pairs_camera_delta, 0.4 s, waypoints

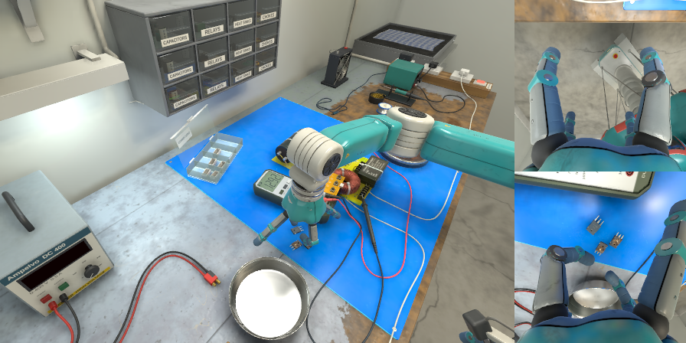R 89 130 577, -2 74 67, 37 63 -69, 25, tips 0 -19 111, 97 0 108, 0 19 111, -96 0 109. L 310 288 329, -3 74 67, -9 -67 74, 126, tips 0 73 123, 73 0 123, 0 -73 123, -73 0 123. Camera 1338, 3 -74 -67

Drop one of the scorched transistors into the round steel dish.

R: position x=-1 y=+25 z=+23 grip=+1 thumb thumb_x=+0 thumb_y=-1 thumb_z=+0 index index_x=+1 index_y=+0 index_z=+0 middle middle_x=+0 middle_y=+0 middle_z=+0 ring ring_x=+0 ring_y=+0 ring_z=+0 | L: position x=-1 y=+25 z=+23 rotation rx=+0.0 ry=-0.1 rz=+0.0
